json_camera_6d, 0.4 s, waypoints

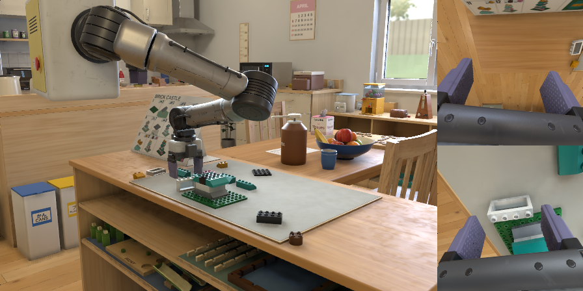R -104 83 1325, 1 98 20, 83 -12 55, 78. L -346 -279 1788, 1 98 20, 50 17 -85, 94. Base. Camera 413, -1 -98 -20
{"right": {"position": [-0.104, 0.083, 1.325], "rotation": [-0.563, -0.157, 0.812, 0.826, -0.120, 0.550], "gripper": 0.078}, "left": {"position": [-0.346, -0.279, 1.788], "rotation": [0.865, -0.106, 0.490, 0.501, 0.169, -0.849], "gripper": 0.094}, "base": [0.000, 0.000, 0.000]}

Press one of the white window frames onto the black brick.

{"right": {"position": [-0.103, 0.106, 1.330], "rotation": [-0.555, -0.163, 0.816, 0.832, -0.111, 0.544], "gripper": 0.078}, "left": {"position": [-0.346, -0.278, 1.788], "rotation": [0.865, -0.106, 0.490, 0.502, 0.168, -0.849], "gripper": 0.094}, "base": [0.000, 0.000, 0.000]}
